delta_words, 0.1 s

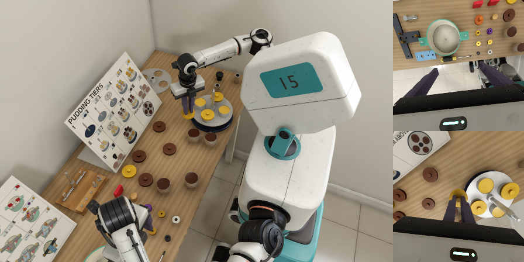R -29 1015 866, 0 100 0, 89 0 45, 14. L -157 862 239, 0 100 0, 38 0 92, 128. Base. Camera 1123, 0 80 60, 100 -1 0

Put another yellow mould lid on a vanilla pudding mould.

R right 26 up 3 away 41 tipaway 0 close 14 L right 0 tipaway 0 B500500500
